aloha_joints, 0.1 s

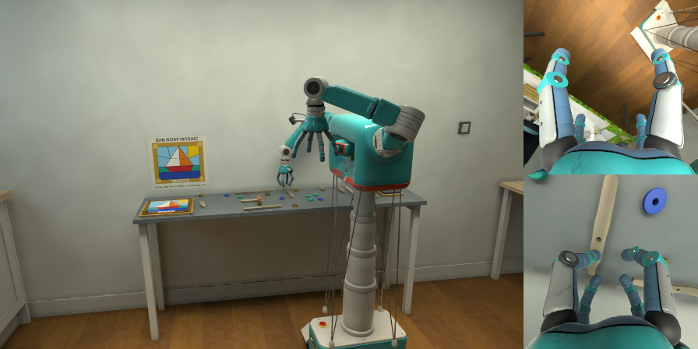R joints 8 98 -56 95 96 -42 31, 245 -624 68, 0 0 -100, 86 -51 0, 43, tips 0 -28 123, 28 0 123, 0 28 123, -29 0 123. L joints 91 92 -62 99 -68 110 -57, 388 429 485, 0 0 -100, 0 -100 0, 126, tips 0 73 123, 73 0 123, 0 -73 123, -73 0 123. Torso joints 551. Base. Camera 757 1577 738, -16 -95 -26, -99 17 -2
[1.597, 1.599, -1.087, 1.732, -1.190, 1.918, -0.992, 1.00, 0.000, 0.073, 0.123, 0.073, 0.000, 0.123, 0.000, -0.073, 0.123, -0.073, 0.000, 0.123, 0.145, 1.717, -0.970, 1.666, 1.680, -0.733, 0.540, 0.34, 0.000, -0.028, 0.123, 0.028, 0.000, 0.123, 0.000, 0.028, 0.123, -0.029, 0.000, 0.123, 0.551, 0.000, 0.000, 0.000]

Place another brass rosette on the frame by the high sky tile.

[1.596, 1.597, -1.088, 1.730, -1.191, 1.918, -0.993, 1.00, 0.000, 0.073, 0.123, 0.073, 0.000, 0.123, 0.000, -0.073, 0.123, -0.073, 0.000, 0.123, 0.146, 1.715, -0.969, 1.664, 1.679, -0.736, 0.540, 0.34, 0.000, -0.028, 0.123, 0.029, 0.000, 0.123, 0.000, 0.029, 0.123, -0.029, 0.000, 0.123, 0.551, -0.035, 0.000, 0.000]
